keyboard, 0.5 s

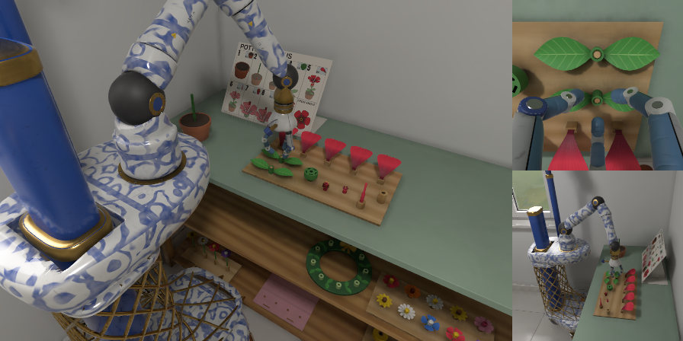R 84 605 895, 0 100 0, -47 0 89, 40, tips 0 -28 146, 24 14 146, -24 14 146. Camera 669, 0 61 79, 100 0 0

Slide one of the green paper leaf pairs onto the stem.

> d1 f19 s2
